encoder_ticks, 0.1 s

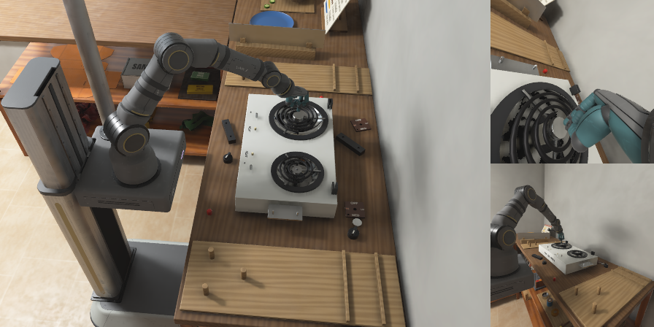R joints -40 34 -12 91 8 15 -7, 548 288 122, 10 -4 -99, 86 51 7, 0, tips 18 38 68, 14 41 105, 5 37 63. Torso joints 568. Base. Camera 480 -885 1140, -6 67 -74, 100 9 0
1596,2434,1912,3080,2137,2222,1971,0,18,38,68,14,41,105,5,37,63,568,0,0,2048

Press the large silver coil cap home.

1834,2467,2157,3012,2191,2314,1707,0,18,37,68,14,40,105,5,36,63,568,0,0,2048
